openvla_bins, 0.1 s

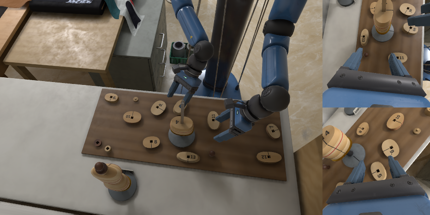R 64 -33 940, -42 80 43, -64 -60 48, 66. L 208 75 806, -52 45 73, 21 -76 61, 75. Base. Camera 891, -6 -48 -88

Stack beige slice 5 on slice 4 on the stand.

132 129 129 130 113 118 179 128 128 128 128 128 128 204 128 128 128
